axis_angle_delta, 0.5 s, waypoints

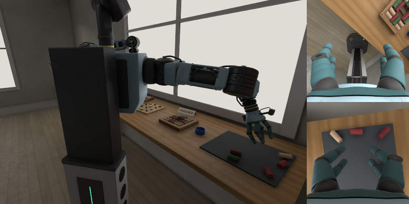R 176 -688 899, -36 -34 -87, -69 72 1, 56, tips 19 -36 131, 19 35 131, -19 35 131, -19 -35 131. L 369 -8 1122, 0 0 -100, 0 -100 0, 112, tips 19 66 131, 19 -66 131, -19 -66 131, -19 66 131. Base. Camera -580 -334 1283, 93 20 -29, 21 -98 0

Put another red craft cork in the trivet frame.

right position: -7.3 -7.6 -2.5; rotation: -0.36 -0.10 -0.93 1.6; gripper: 5.6; thumb: 0.0 0.0 0.0; index: 0.0 0.0 0.0; middle: 0.0 0.0 0.0
left position: 0.0 0.0 0.0; rotation: -0.22 -0.98 0.00 0.1
